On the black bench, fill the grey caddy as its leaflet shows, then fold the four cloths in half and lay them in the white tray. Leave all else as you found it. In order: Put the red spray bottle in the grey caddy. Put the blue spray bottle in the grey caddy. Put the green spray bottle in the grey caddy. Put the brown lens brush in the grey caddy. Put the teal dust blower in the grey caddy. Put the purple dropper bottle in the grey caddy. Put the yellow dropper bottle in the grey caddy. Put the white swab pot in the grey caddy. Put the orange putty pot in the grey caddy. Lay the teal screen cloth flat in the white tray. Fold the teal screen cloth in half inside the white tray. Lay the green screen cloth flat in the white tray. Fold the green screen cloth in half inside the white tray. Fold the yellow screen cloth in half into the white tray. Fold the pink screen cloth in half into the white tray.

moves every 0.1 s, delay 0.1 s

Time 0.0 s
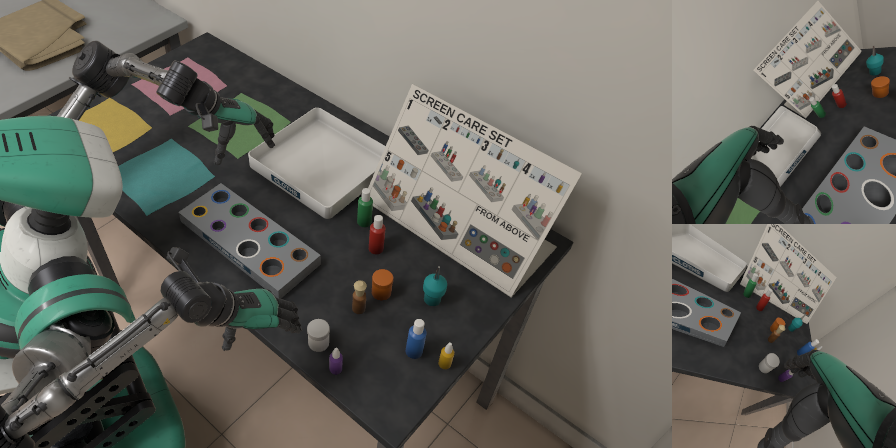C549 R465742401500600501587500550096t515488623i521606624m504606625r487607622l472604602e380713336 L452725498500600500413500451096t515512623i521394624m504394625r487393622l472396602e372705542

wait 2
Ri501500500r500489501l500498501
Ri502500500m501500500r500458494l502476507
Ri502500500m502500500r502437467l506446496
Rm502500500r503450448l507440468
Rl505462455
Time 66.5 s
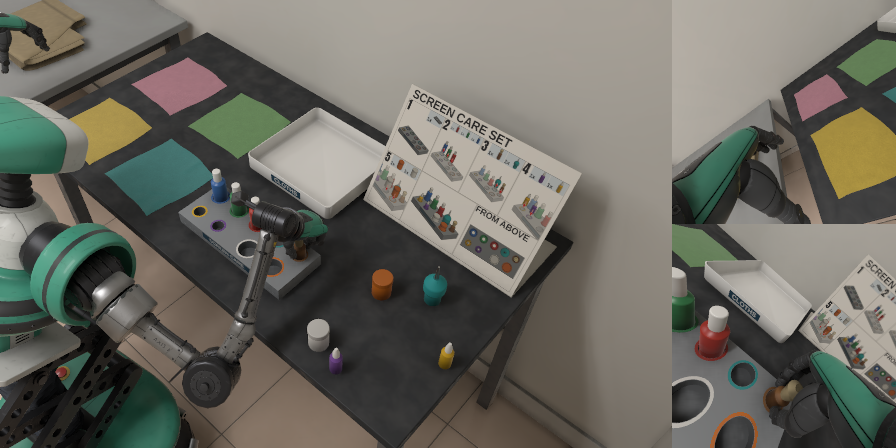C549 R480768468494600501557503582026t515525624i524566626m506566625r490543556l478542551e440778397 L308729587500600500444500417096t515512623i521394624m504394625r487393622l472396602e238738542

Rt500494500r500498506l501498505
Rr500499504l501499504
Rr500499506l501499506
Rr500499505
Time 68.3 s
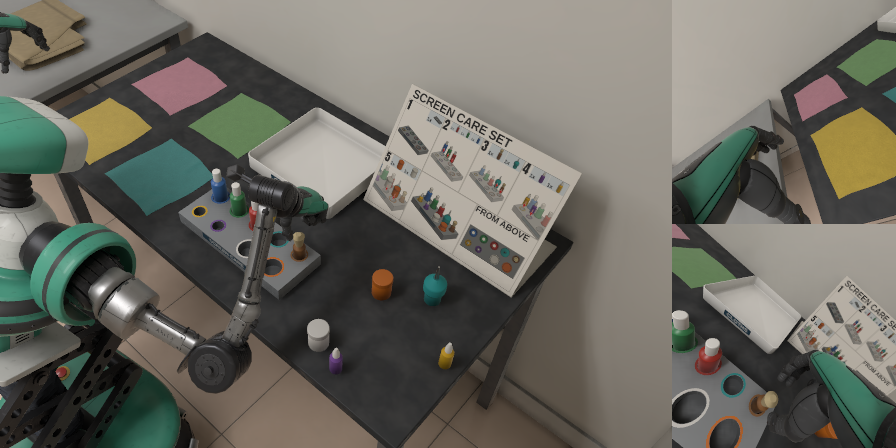C549 R480749468494600501558503582044t515517624i524577626m507576625r490540566l479539559e447761396 L308729587500600500444500417096t515512623i521394624m504394625r487393622l472396602e238738542

R534492489500510499500t500497500i500502500m500503500
R541498487500512499500t500497500i500502500m500502500
R543499486500513499500i500502500m500502500
R543499486500513498500t500497500i500503500m500503500
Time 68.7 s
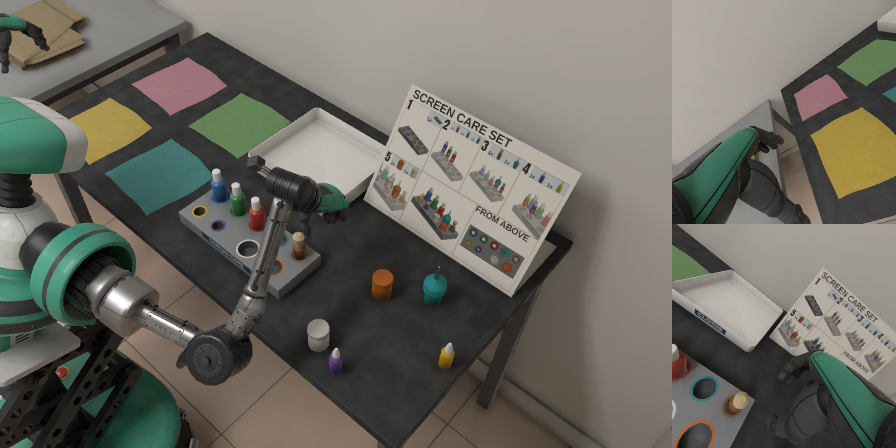C549 R493744464494600501567503574050t515514624i524579626m507579625r490540566l479539559e447753396 L308729587500600500444500417096t515512623i521394624m504394625r487393622l472396602e238738542

R544499486499513498500
R544500486499513498500t500497500i500504500m500503500
R544500486499512498500i500502500
R544500486500512498500t500496500i500503500m500503500
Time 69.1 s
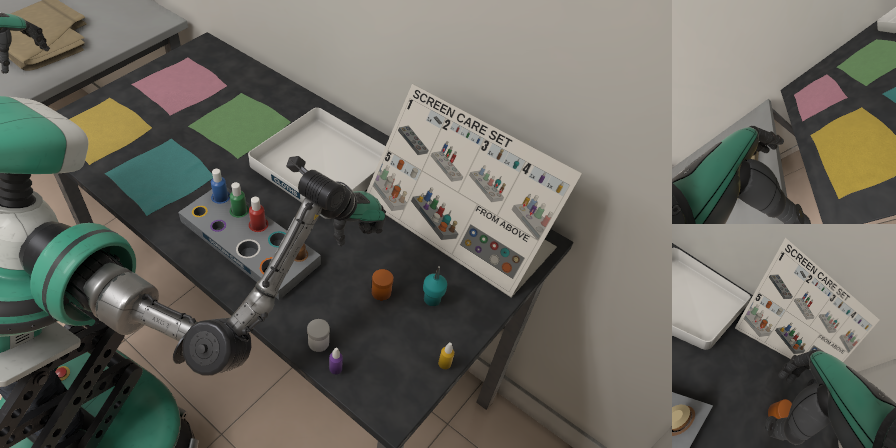C549 R509744459495600501578503562055t515512624i524582626m507582625r490540566l479539559e447745395 L308729587500600500444500417096t515512623i521394624m504394625r487393622l472396602e238738542

R544500487500513498500t500498500
R544500487499513498500t500496500i500504500m500504500
R544500487499513498500t500498500i500502500m500502500
R544500487500513498500t500496500i500504500m500504500
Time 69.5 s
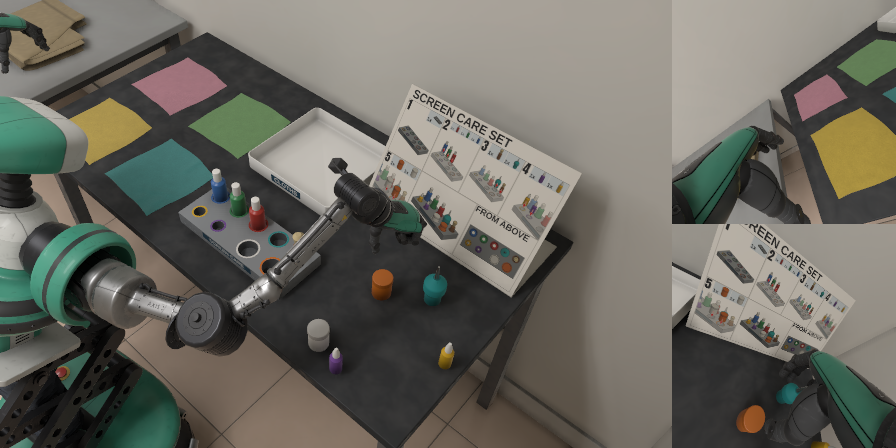C549 R530744453497600501589502545062t515508624i524586626m507586625r490540566l479539559e447730398 L308729587500600500444500417096t515512623i521394624m504394625r487393622l472396602e238738542

R543501488500512498500i500502500m500502500
R535505491500510498500t500497500i500503500m500503500
R525510494499507498500
R514517496
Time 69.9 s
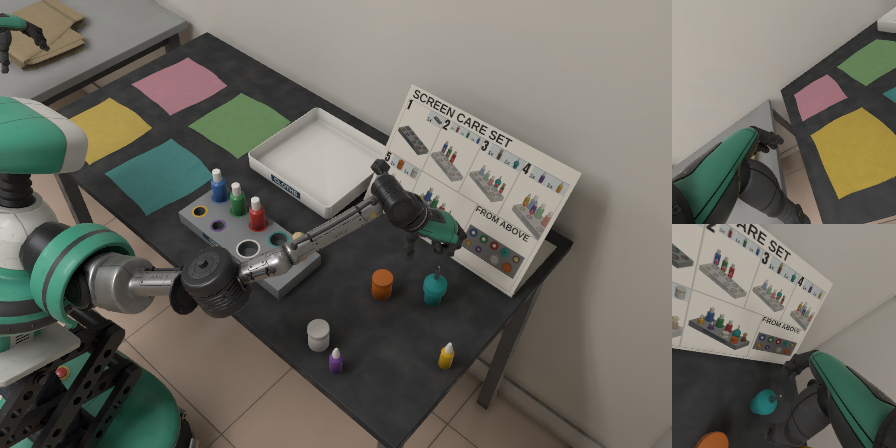C549 R547745447498600500596501529069t515505624i524589626m507589625r490540566l479539559e449720412 L308729587500600500444500417096t515512623i521394624m504394625r487393622l472396602e238738542

R506522498500501499500
R502524499
R500523500
R500519500
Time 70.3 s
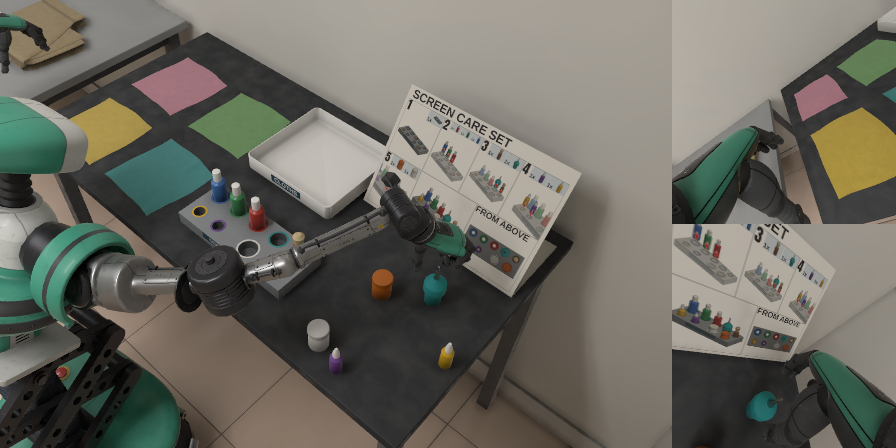C549 R551753446500600500597500526071t515504624i524590626m507590625r490540566l479539559e450723412 L308729587500600500444500417096t515512623i521394624m504394625r487393622l472396602e238738542

R500514500
R500507500
hold
hold
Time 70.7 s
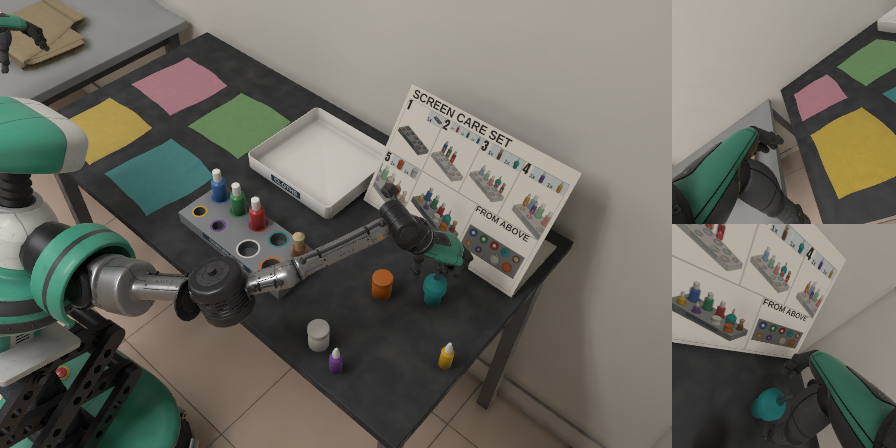C549 R551760446500600500597500526071t515504624i524590626m507590625r490540566l479539559e450725409 L308729587500600500444500417096t515512623i521394624m504394625r487393622l472396602e238738542

hold
R500503499i500499500m500499500
R500506498t500502500i500498500m500497500
R500510496t500504500i500499500m500499500
R500513496t500509500i500498500m500497500r500500498l500500498
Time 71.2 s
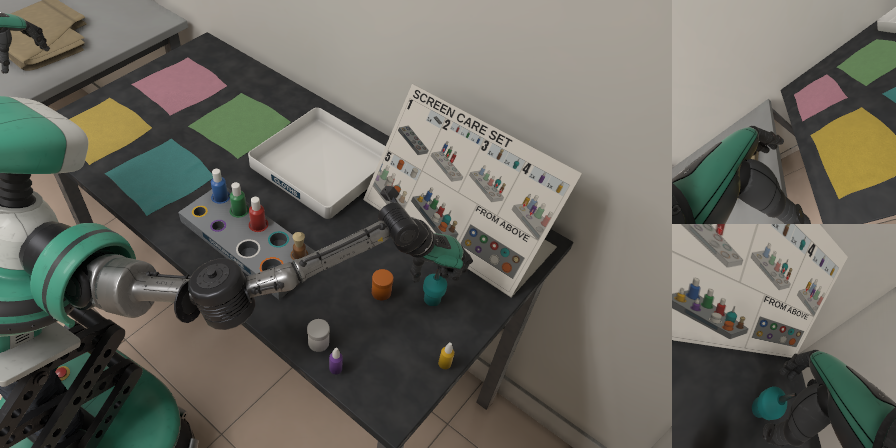C549 R551762446500600500597500526069t515505624i524589626m507589625r490540566l479539559e450726409 L308729587500600500444500417096t515512623i521394624m504394625r487393622l472396602e238738542

R500514497t500503500i500497500m500497500r500500501l500499500
R500512498t500503500i500498500r499500500l501500500
R500508500t500499500m500498500r500500501l500500501
R500506500t500502500
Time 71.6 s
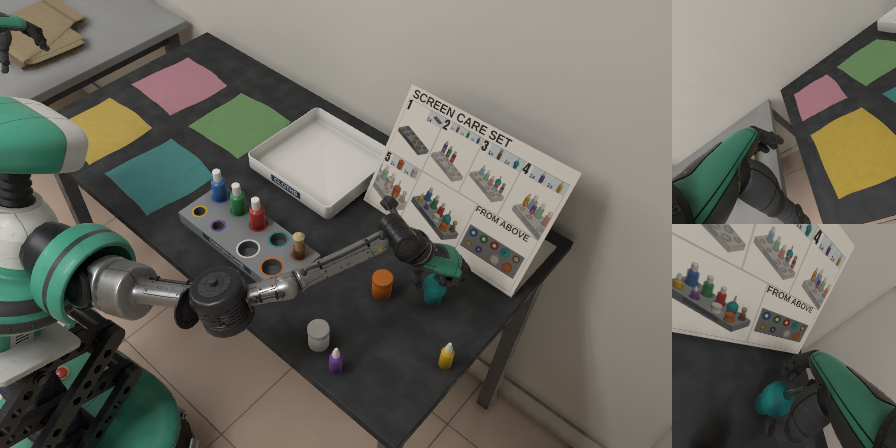C549 R551767445500600500597500526061t515510624i524587626m507586625r490540566l479539559e450729406 L308729587500600500444500417096t515512623i521394624m504394625r487393622l472396602e238738542

Rt500507500i500497500m500497500r500500499l500500499
Rt500501500i500501500m500499500r500500501l501500500
Rt500497500i500498500
Rt500503500i500496500m500495500r500500501l500500501
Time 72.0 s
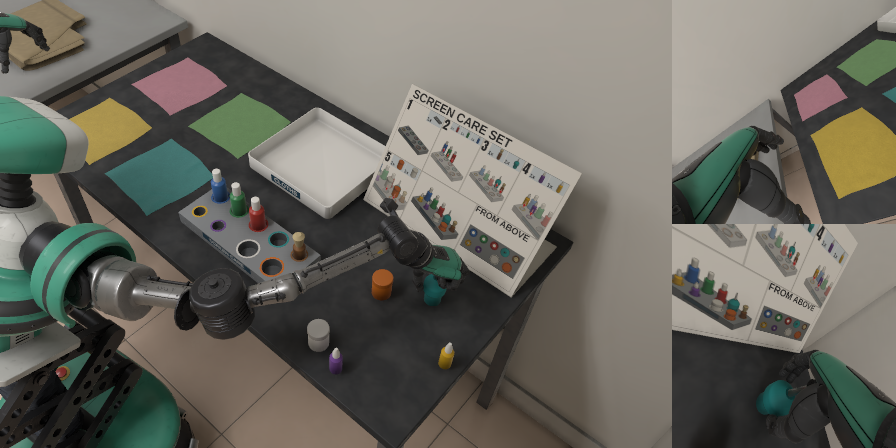C549 R551768445500600500597500526057t515513624i524586626m507584625r490540566l479539559e450730406 L308729587500600500444500417096t515512623i521394624m504394625r487393622l472396602e238738542

Rt500504500i500496500
Ri500496500m500495500
Rt500504500i500495500m500495500
Ri500495500m500495500
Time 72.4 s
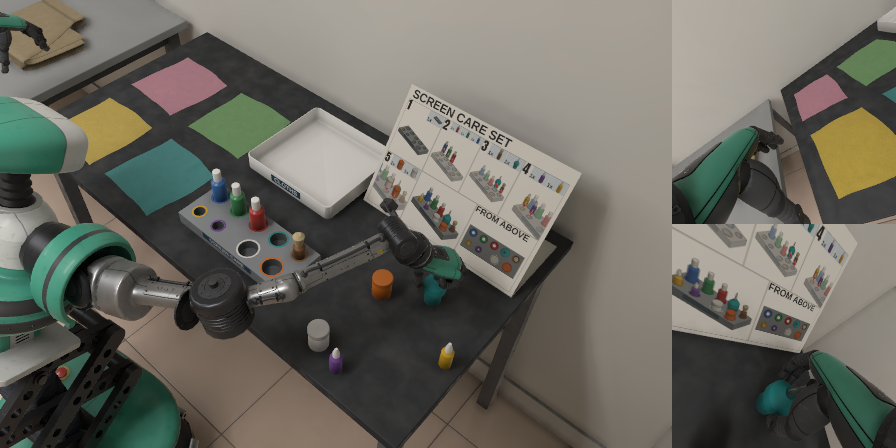C549 R551768445500600500597500526049t515516624i524581626m507578625r490540566l479539560e450730406 L308729587500600500444500417096t515512623i521394624m504394625r487393622l472396602e238738542

Rt500504500i500495500m500495500
Rt500499500i500494500m500498500
Ri500494500m500500499
Ri500494500
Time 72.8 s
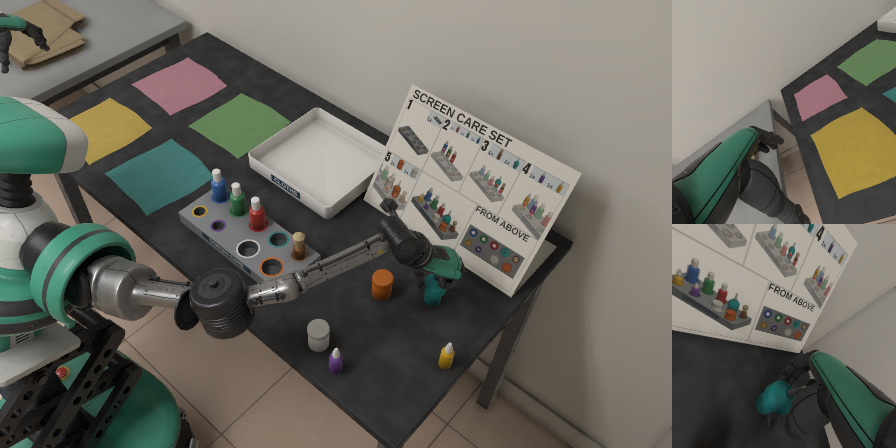C549 R551768445500600500597500526043t515517625i524574626m507575626r490540566l479539560e450729406 L308729587500600500444500417096t515512623i521394624m504394625r487393622l472396602e238738542

Rt500505499i500499499m500497499r500500499
Rt501512498i499497499m500495499r500500497l500500498
Rt501517498i499495499m500493499l501500497
Rt501515498i499493499r500500497
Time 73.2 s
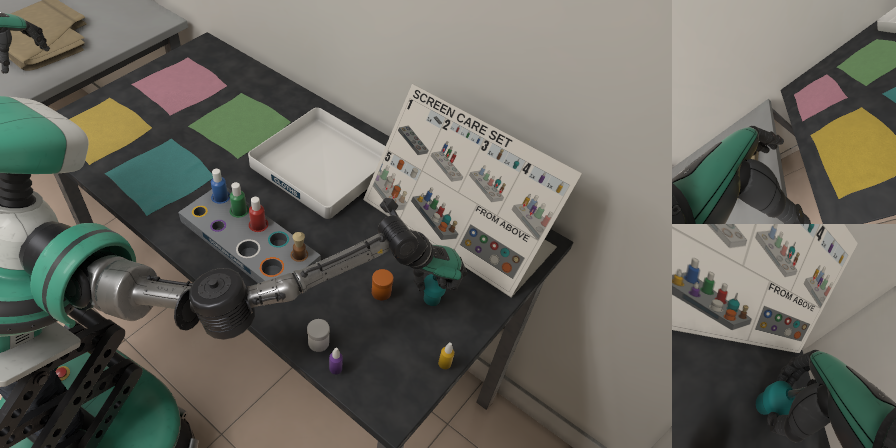C549 R551768445500600500597500526040t515518624i524573625m507574625r490540565l478539559e450729406 L308729587500600500444500417096t515512623i521394624m504394625r487393622l472396602e238738542

Ri499492499m499492499r500500497l501501497
Rt500508499i499494499m499494499r500500497
Rr500500497l500500498
Rr500500497l500500498
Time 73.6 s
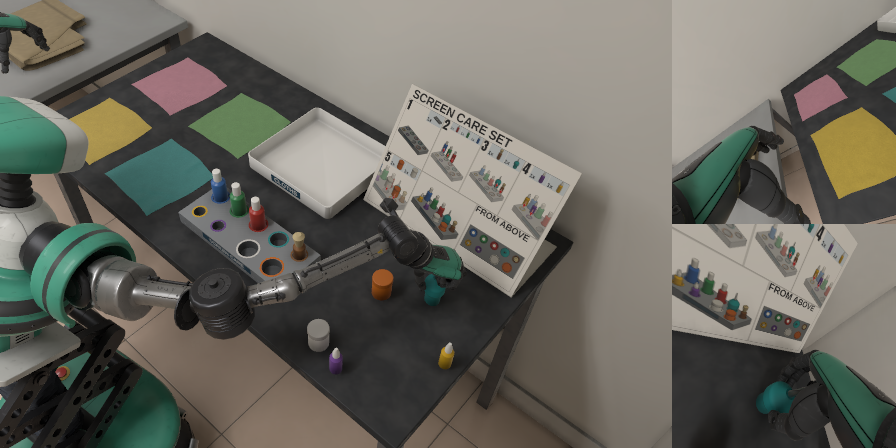C549 R551768445500600500597500526037t515520624i523571625m506572625r490540561l479540555e450729406 L308729587500600500444500417096t515512623i521394624m504394625r487393622l472396602e238738542

R499497500i500496499l500500498
R499491500t500510498i500494499m500494499r500501497l500501498
R500483500
R500476500
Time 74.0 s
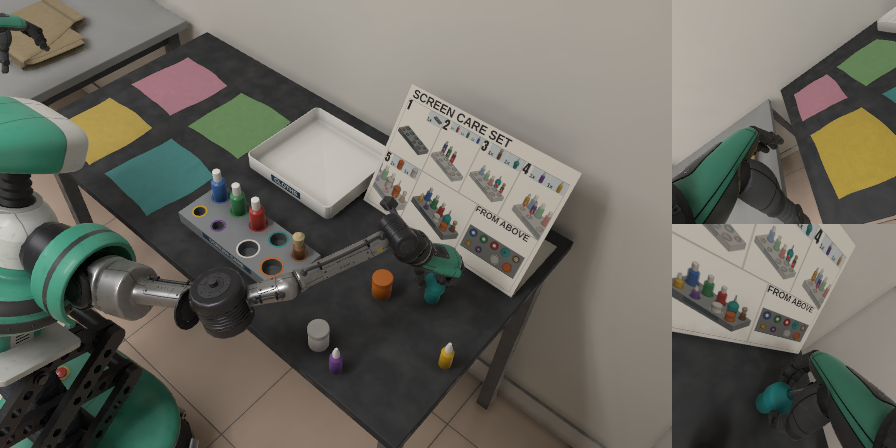C549 R551766445500600500597500526035t515520624i523570625m506571625r490541558l479540553e450729406 L308729587500600500444500417096t515512623i521394624m504394625r487393622l472396602e238738542

R499473500r500501499l500501499
R499471500
R498472500
R497475501r499501499
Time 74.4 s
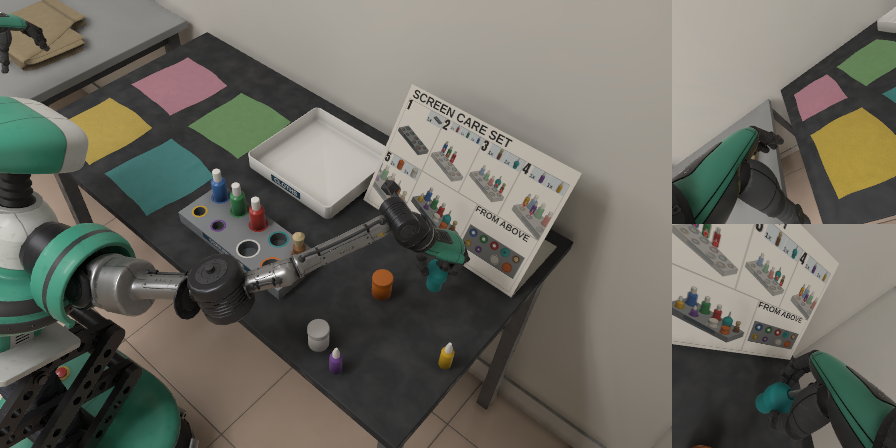C549 R551754445500600500597500526034t515521624i524570625m506570625r490542557l478541552e450724410 L308729587500600500444500417096t515512623i521394624m504394625r487393622l472396602e238738542

R490480506500498500500
R481486513500493500500
R472492518500488500500
R467496522500486500500t501511498m500495498r500501500
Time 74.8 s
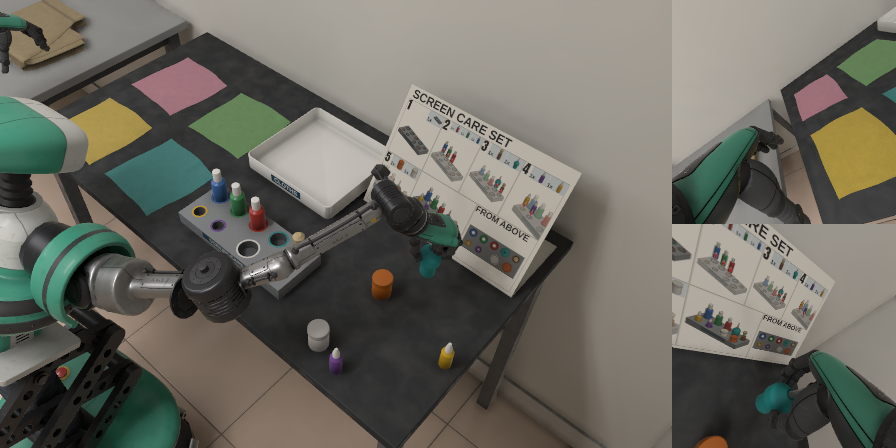C549 R545747449500600500595500532034t515521624i523570625m506570625r490542556l478542551e449722409 L308729587500600500444500417096t515512623i521394624m504394625r487393622l472396602e238738542

R464499524500486500500t501512498i500495499m500494498
R463500525500486500500t501514498i499494499m500493498
R463501525500486501500
R463501525500486501500t501514497i499493498m500492497
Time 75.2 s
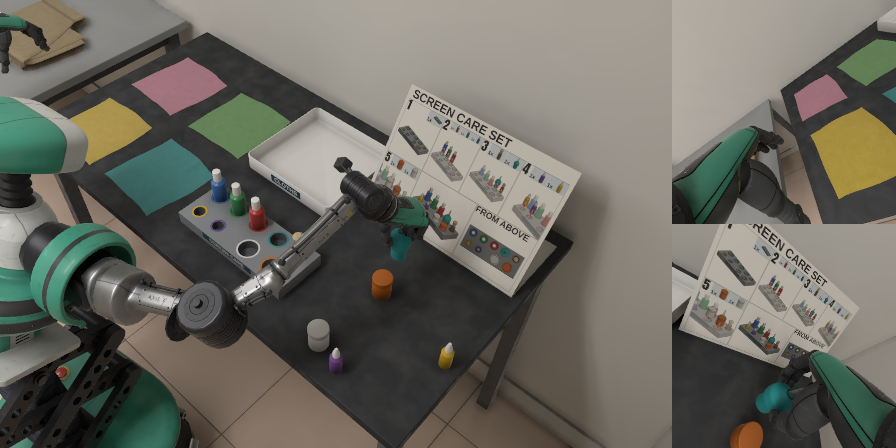C549 R532746458501600500587499549033t515522624i524570625m506570625r490543556l478542551e447728399 L308729587500600500444500417096t515512623i521394624m504394625r487393622l472396602e238738542

R463500525499486501500
R463500525500486501500
R462500525500485501500
R462500525500485501500
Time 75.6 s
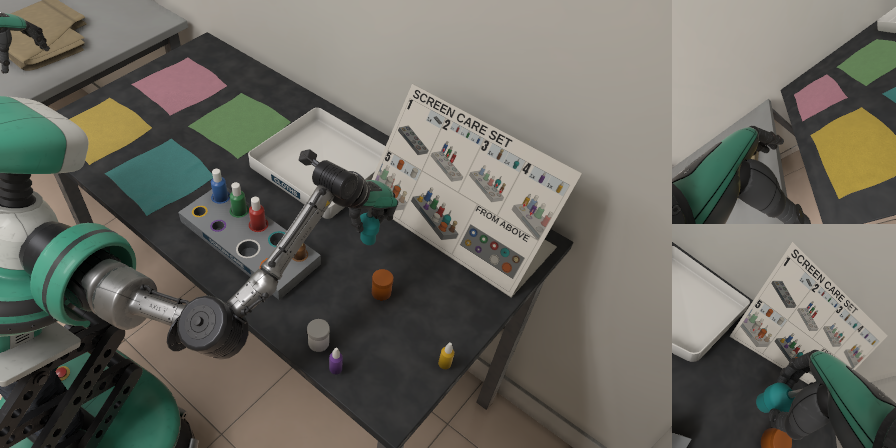C549 R515747470501600500574500568032t515522624i523569625m506569624r490543556l478542551e447734397 L308729587500600500444500417096t515512623i521394624m504394625r487393622l472396602e238738542

R463500525500486501500
R463501525500486501500
R463501526500486501500
R464500526500486500500
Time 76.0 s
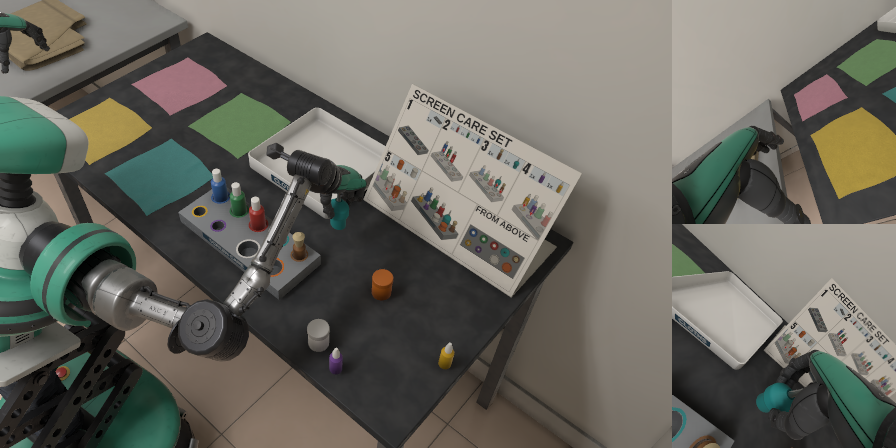C549 R501747480500600499560500580031t515522624i523569625m506569624r490543556l478542551e447736396 L308729587500600500444500417096t515512623i521394624m504394625r487393622l472396602e238738542

R464500523500486500500
R463500519501485501500
R464500509501489501500
R465500493
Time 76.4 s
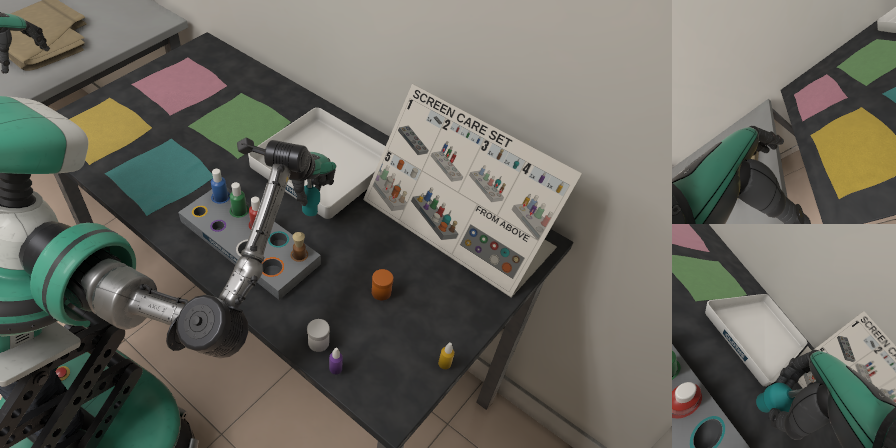C549 R483747490501600500540500592031t515523624i523569625m506569624r490543556l478542551e447733397 L308729587500600500444500417096t515512623i521394624m504394625r487393622l472396602e238738542

R466501480500498501500
R468504474500499501500e500548497
R476508478
R486511487
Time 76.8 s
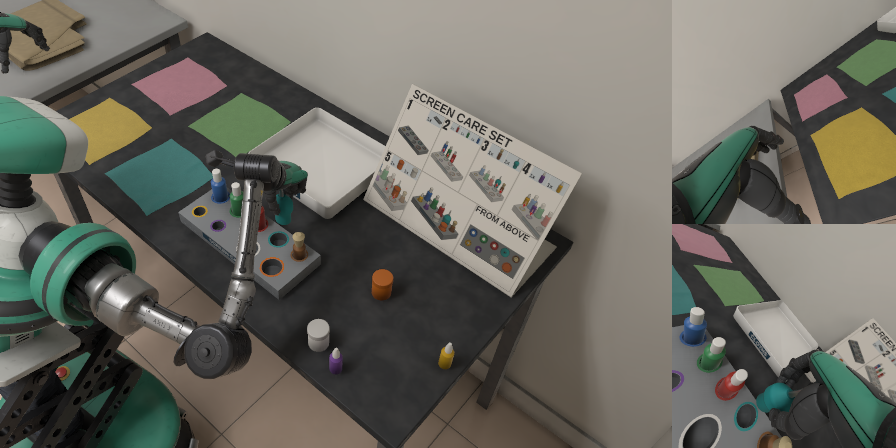C549 R469748482501600501537499593031t515523624i523569625m506569624r490543556l478542551e447749395 L308729587500600500444500417096t515512623i521394624m504394625r487393622l472396602e237738542

R494514495
R499518498t500511498i500495500m500494498l500500499
R500517499t499509499i500497500m500495499
R500513500
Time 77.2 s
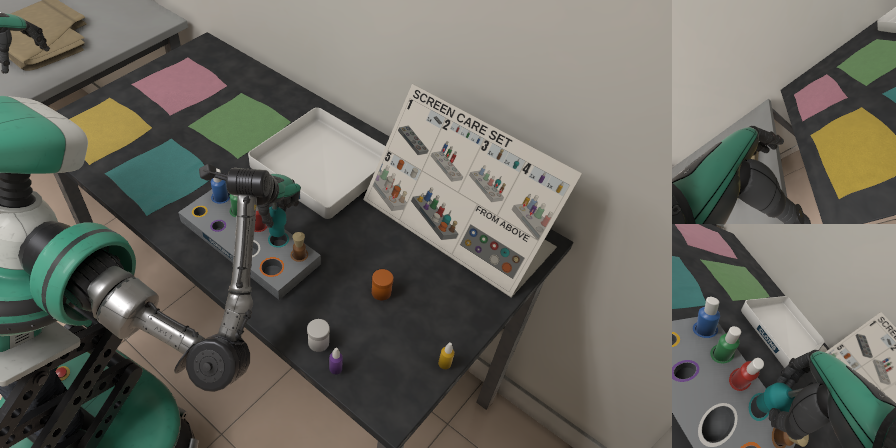C549 R467754480500600500538500593031t515522624i524569625m507569624r490543556l478542551e446760395 L308729587500600500444500417096t515512623i521394624m504394625r487393622l472396602e237738542

R500508500t500509498
R500504500
hold
hold
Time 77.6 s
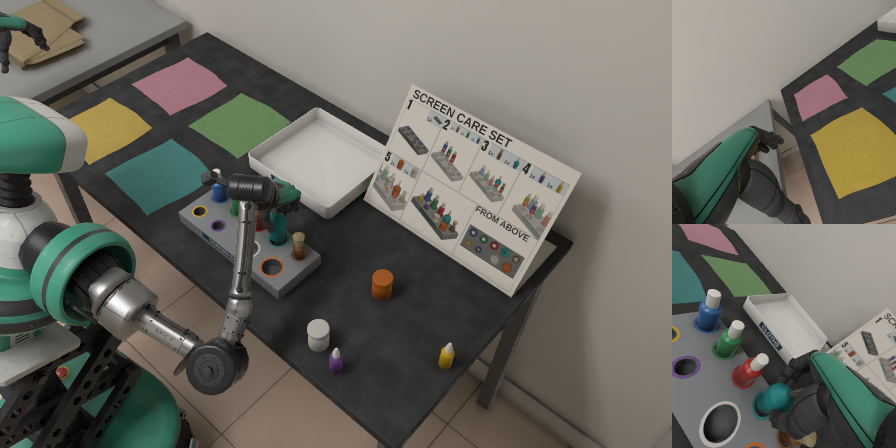C549 R467757480500600500538500593033t514522624i524569625m507570625r490543556l478541551e445763395 L308729587500600500444500417096t515512623i521394624m504394625r487393622l472396602e237738542

R500500499499500500500
R501500499498500499500
R501501499498500499500
R501501499
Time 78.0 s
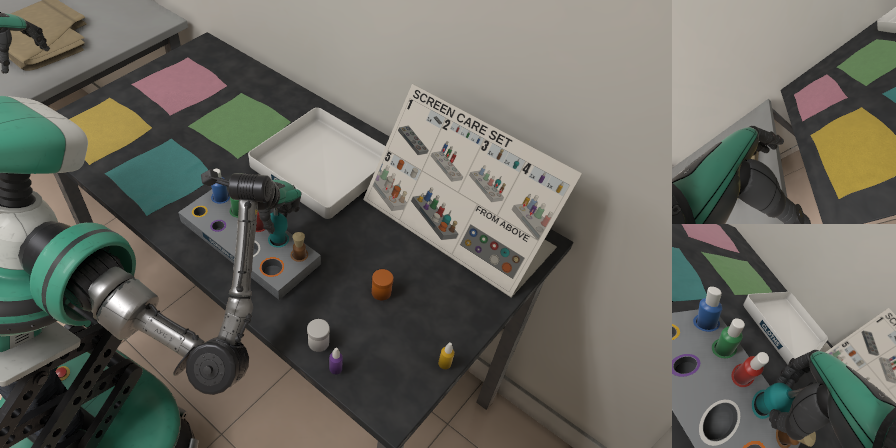C549 R467758480500600498537501593033t514522624i524569625m507570625r490543556l478541551e445763395 L308729587500600500444500417096t515512623i521394624m504394625r487393622l472396602e237738542

R500500499499500500500
Rt502510498m499494498
hold
hold
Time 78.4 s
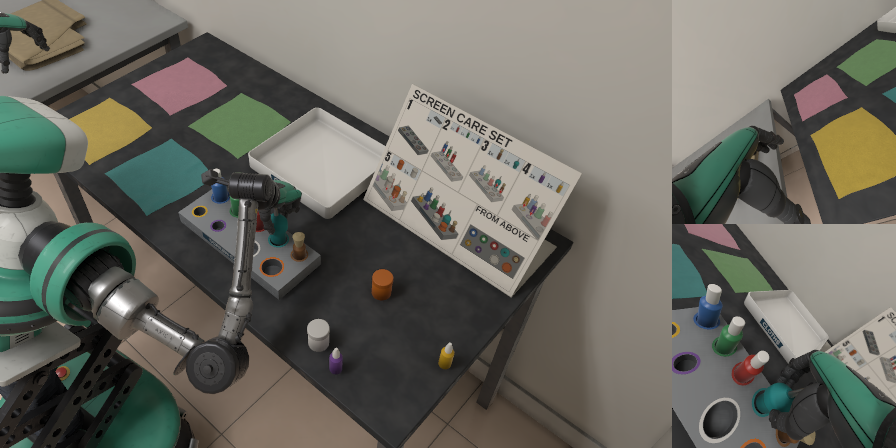C549 R467758479501600497537503593033t515522624i524569625m506570625r490543556l478541551e446762395 L308729587500600500444500417096t515512623i521394624m504394625r487393622l472396602e237738542

R500500500
R500501500
R500502500
R500503500
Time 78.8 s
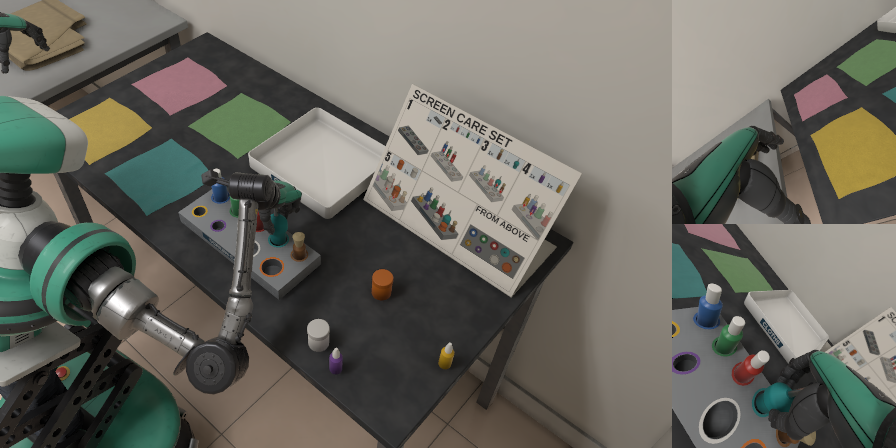C549 R467758479501600497537503593033t515522624i524569625m506570625r490543556l478541551e445762395 L308729587500600500444500417096t515512623i521394624m504394625r487393622l472396602e237738542

R500504500
R499505500
R499506500
R500507499
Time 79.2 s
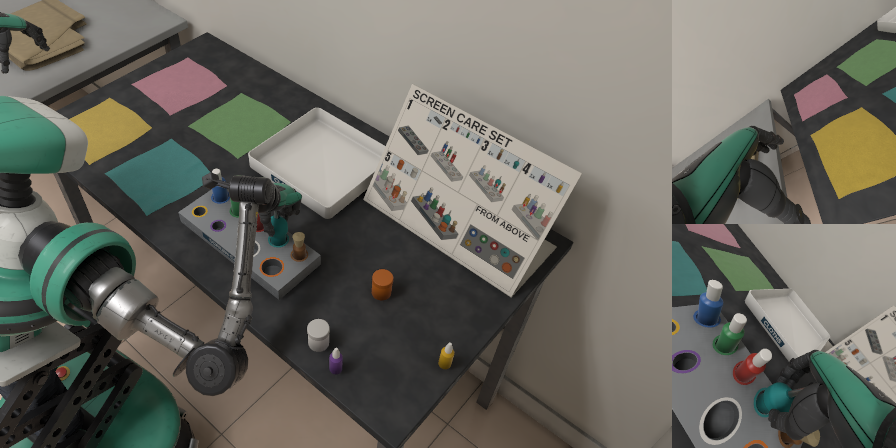C549 R467760479501600497537503593033t515522624i524569625m506570625r490543556l478541551e445764395 L308729587500600500444500417096t515512623i521394624m504394625r487393622l472396602e237738542

R500507499
R500506500
R500505500
R500505500
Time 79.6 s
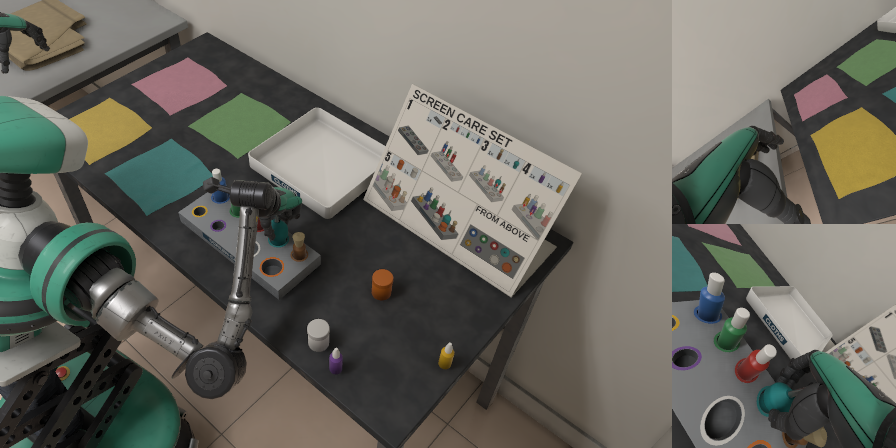C549 R467763479501600497538503593033t515522624i524569625m506570625r490543556l478541551e444767395 L308729587500600500444500417096t515512623i521394624m504394625r487393622l472396602e237738542

R500503500
R500501500
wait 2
Rt500510498i500496499
Rt500507499i500497499m500495498
Rt500502500i500499500m500498500
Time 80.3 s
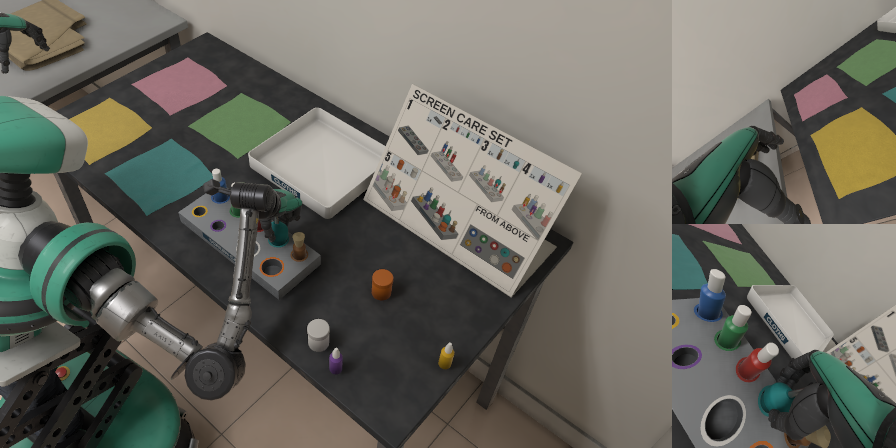C549 R467765479501600497538503593033t515521624i524569625m506569625r490543556l478541551e444768395 L308729587500600500444500417096t515512623i521394624m504394625r487393622l472396602e237738542

Rt500499500i500501500m500501500
Rt500499500i500502500m500502500
Rt500499500i500502500m500502500
Rt500499500i500503500m500503500
Rt500495500i500507500m500506500r500499501l500499501
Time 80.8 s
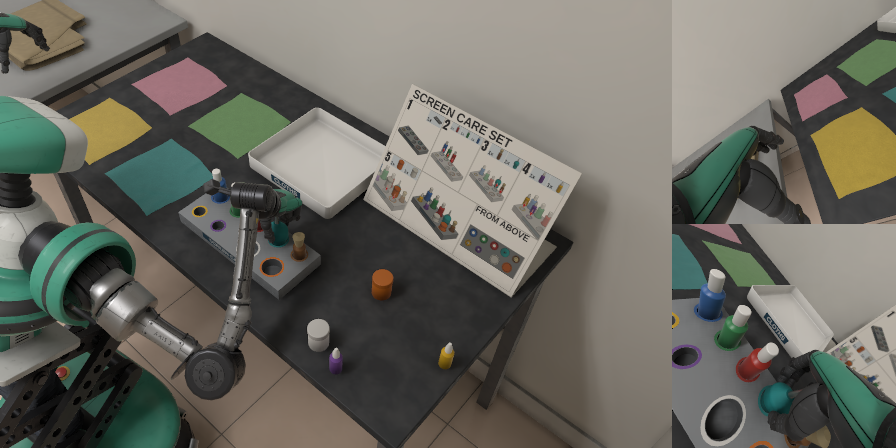C549 R467765479501600497538503593038t515519624i524571625m506572625r490543556l478541551e444768395 L308729587500600500444500417096t515512623i521394624m504394625r487393622l472396602e237738542

Rt500489500i500512500m500511500r500500503l501497503
Rt500491500r500499504l500499504
Rt500496500i500505500r500499503l501499503
Rr500497504l501500505
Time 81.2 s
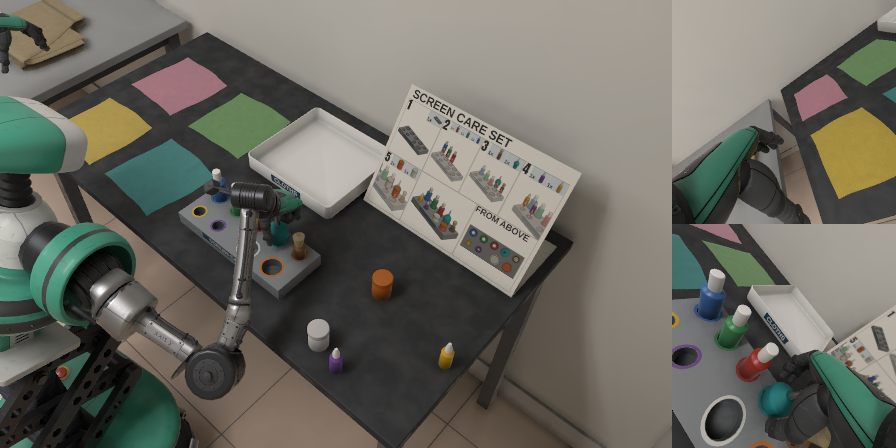C549 R467765479501600497538503593058t515509625i524583625m506582625r490542560l478540554e444768395 L308729587500600500444500417096t515512623i521394624m504394625r487393622l472396602e237738542

Rt500501500r500498504
Rr500498503l500500503
Rr500500502l500500502
Rr500500502
hold
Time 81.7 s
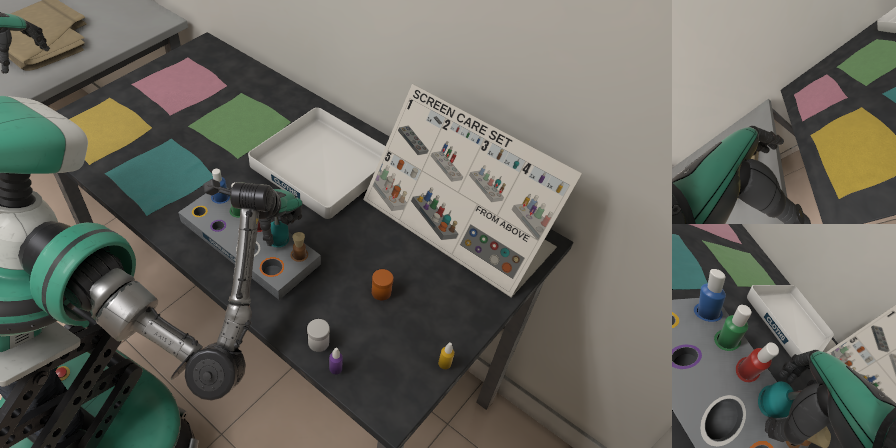C549 R467765479501600497538503593058t515510624i524583625m506583625r490540565l478539559e444768395 L308729587500600500444500417096t515512623i521394624m504394625r487393622l472396602e237738542

hold
R500493500r500501501
R500485499
R499475499
R499469500
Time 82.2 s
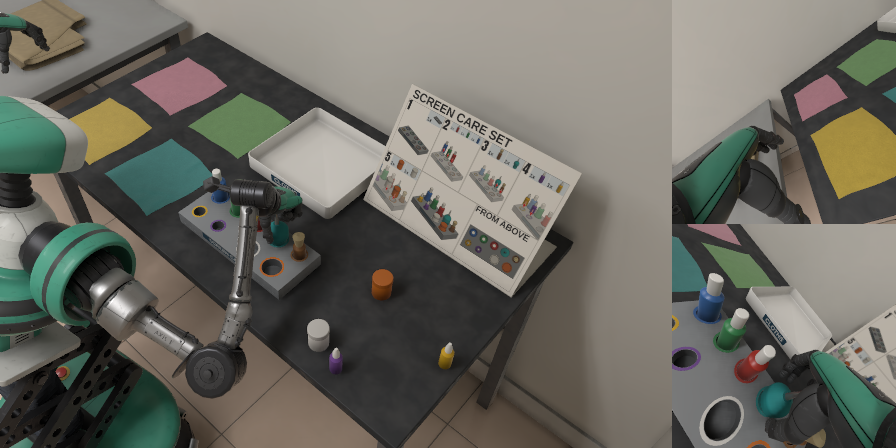C549 R467762479501600497538503593058t515510624i524583625m506583625r490540566l478539559e445766395 L308729587500600500444500417096t515512623i521394624m504394625r487393622l472396602e237738542

R499466500
R500467498500501500500
R502470494500502500500
R505476487501505500500t500501500
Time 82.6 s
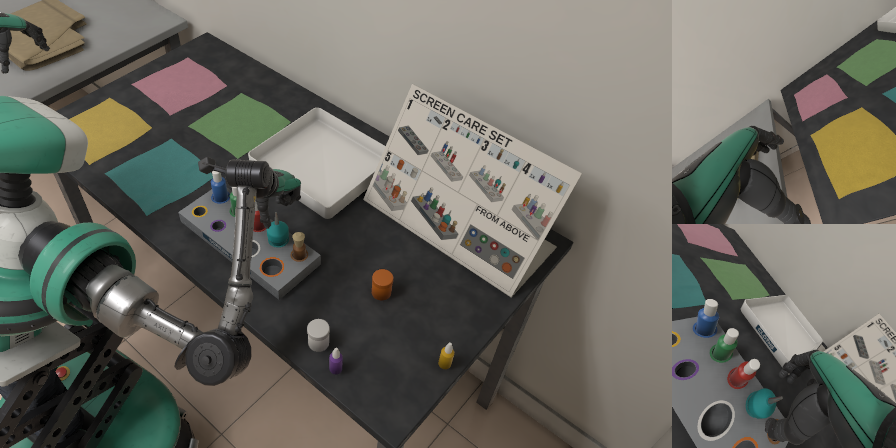C549 R467748479501600497538503593058t515510624i524583625m506583625r490540566l478539559e447753395 L308729587500600500444500417096t515512623i521394624m504394625r487393622l472396602e237738542

R511486475501510500500t501506500i500497500m500498500r500500499l500500499
R516495465501514500500t500502500i500499500m500499500r500499500l501500500
R518499460500515500500t500504500i500498500m500498500r500500499
R518500459500516500500t500499500m500500501r500500501l500500501
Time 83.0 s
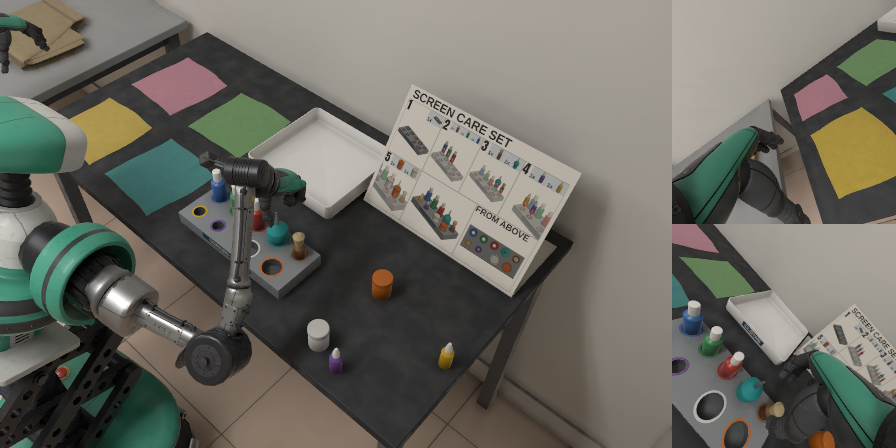C549 R471742470500600498549502587053t515513625i524581625m506582625r490540566l479539559e447755395 L308729587500600500444500417096t515512623i521394624m504394625r487393622l472396602e237738542

R518500459500516500500m500499500e493515494
R518500459500516500500t500499500e491508488
R518500458499516499500m500499500e489504484
R518500459499516499500e489503484
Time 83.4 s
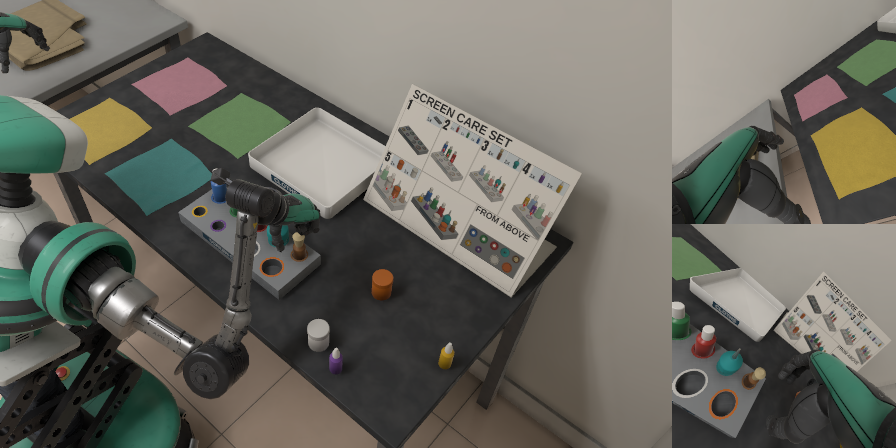C549 R479741452500600499568501573053t515513625i524581625m506581625r490540567l478539560e444762393 L308729587500600500444500417096t515512623i521394624m504394625r487393622l472396602e237738541

R518500459500516500500t500505500i500497500m500498500r500500499l501500499e489500485
R518500459500516500500t500502500i500498500l501500500e488500484
R518500459500516500500t500504500i500498500m500498500e489499486
R518500459499516500500t500499500m501500500e491500489
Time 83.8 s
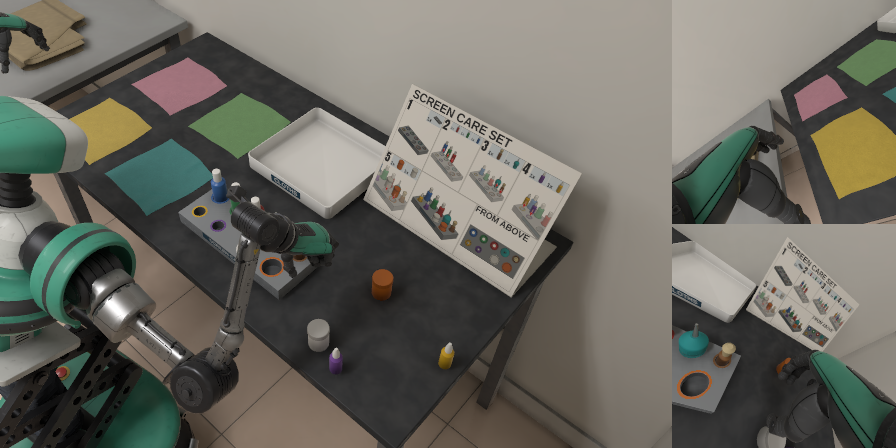C549 R487742435499600500583501555048t515516625i524579625m506580625r490540566l479539559e440763387 L308729587500600500444500417096t515512623i521394624m504394625r487393622l472396602e237738542

R518500459499516499500m500499500e492501491
R519500459500516499500t500500499e493500492
R519501459500516500500t500501500i500499500e494499493
R517503461500515500500m500499500e492498491
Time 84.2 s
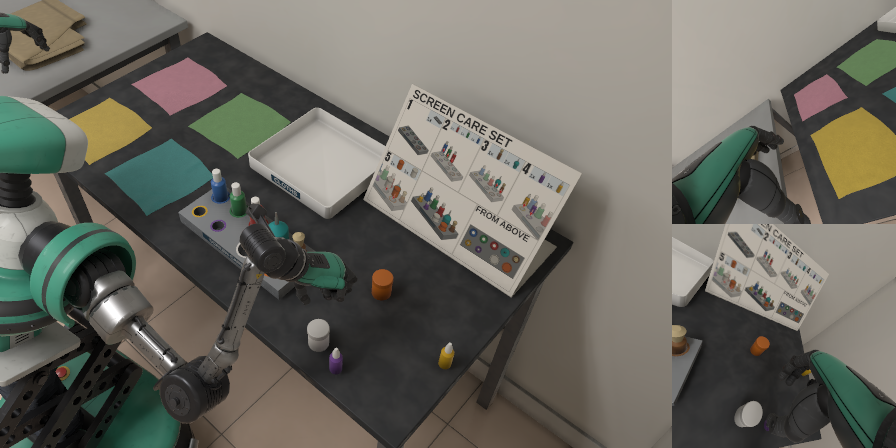C549 R495742417500600500594500534048t515515624i524578625m506579625r490540566l479539560e436763383 L308729587500600500444500417096t515512623i521394624m504394625r487393622l472396602e237738542

R513508471500511499500e489500489
R508514482499507499500e487504489
R504520492e487509491
R501523498
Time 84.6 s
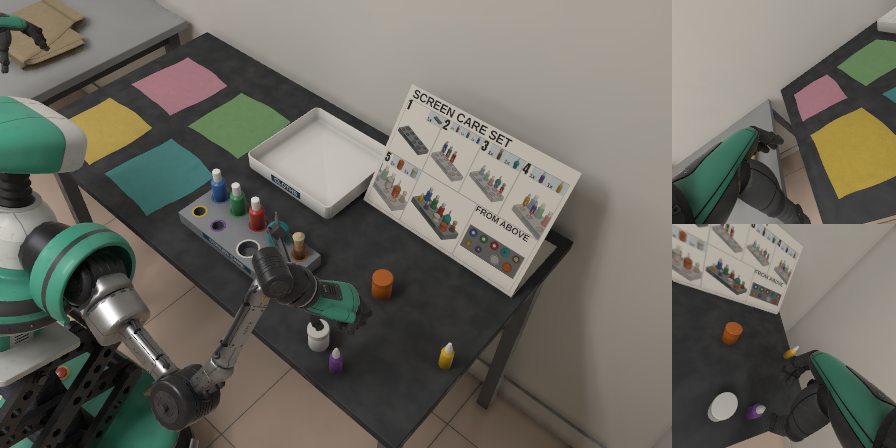C549 R500745405500600500598500518046t515516625i524578625m506578625r490540566l479539560e432763379 L308729587500600500444500417096t515512623i521394624m504394625r487393622l472396602e237738541

R500525500
R500525500
R500525500
R500524500
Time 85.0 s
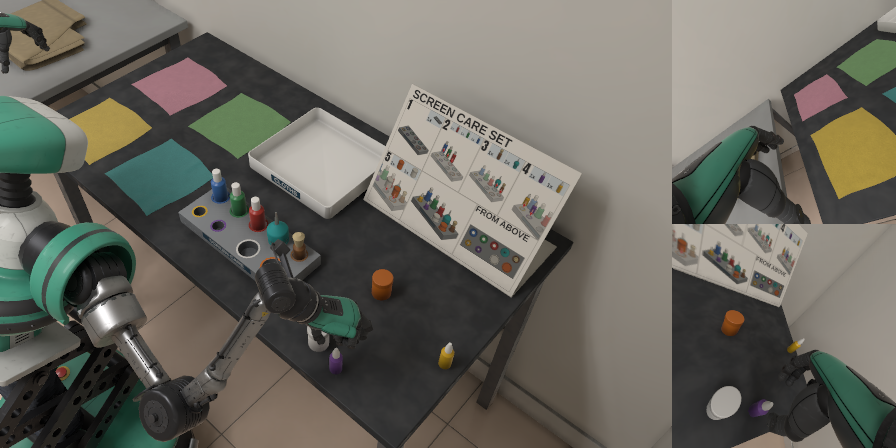C549 R500755404500600499598500518046t515516625i524578625m506578625r490540566l479539560e427769377 L308729587500600500444500417096t515512623i521394624m504394625r487393622l472396602e237738541

R500519500
R500514500
R500507500
hold
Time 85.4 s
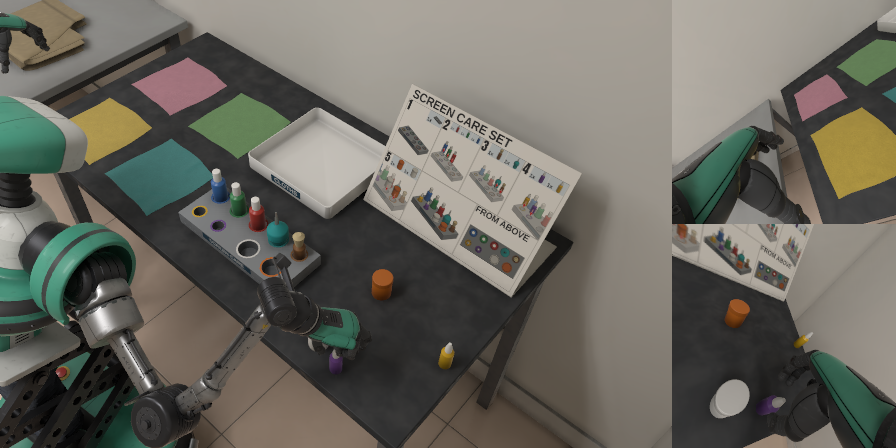C549 R500763404500600499598500518046t515516625i524578625m506578625r490540566l479539560e423774376 L308729587500600500444500417096t515512623i521394624m504394625r487393622l472396602e237738541

hold
R499502499t500501500i500499500
R499505498t500502500i500498500m500498500
R499508497t500504500i500498500l500500499
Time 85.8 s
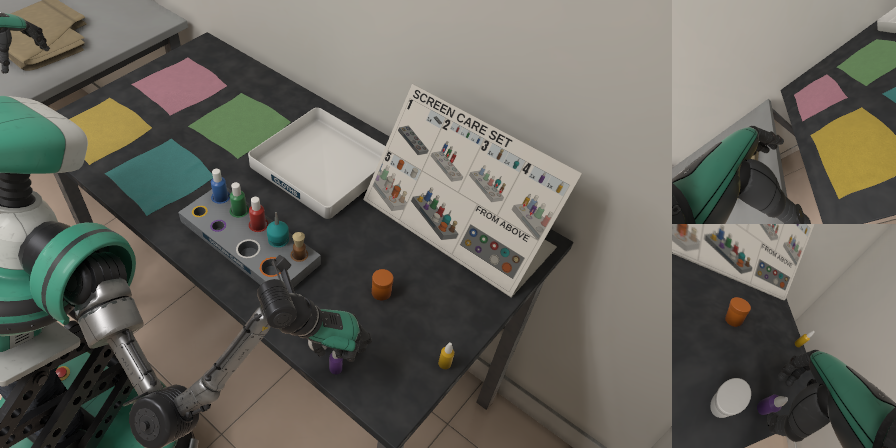C549 R500765404500600500598500518045t515517625i524577625m506578625r490540566l479539560e422775376 L308729587500600500444500417096t515512623i521394624m504394625r487393622l472396602e237738541

R498510497t500502500i500498500m500498500l499500500
R498510498t500502500i500498500l499500500
R499509498t500507499i500496499m500496499r500500498l500500499
R500506499t500501500i500499500m500499500r500500501l501500500
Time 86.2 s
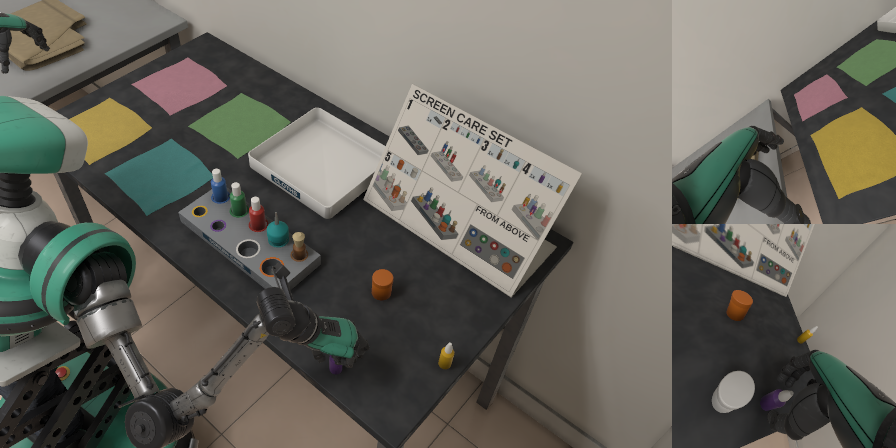C549 R500769403500600499598500518040t515520625i524574625m506575625r490540566l478539559e420777375 L308729587500600500444500417096t515512623i521394624m504394625r487393622l472396602e237738541

R500504500t500505499i500497500m500497500r500500499l501500500
R500502500t500498500i500500501m500500501r500500501
R500501500
Ri500501500
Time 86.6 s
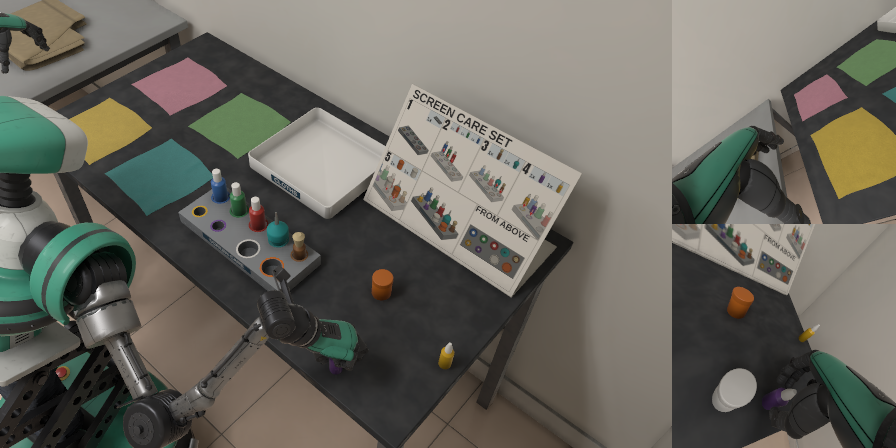C549 R500771403500600499598500518034t515523624i524572626m506573625r490540565l479539559e419778375 L308729587500600500444500417096t515512623i521394624m504394625r487393622l472396602e237738541

Rt500502501i500496500m500497500
Rt500504501i500493500m500494500
Rt500505500
Rt500506500i500493500m500494500
Rt500506500i500493500m500494500
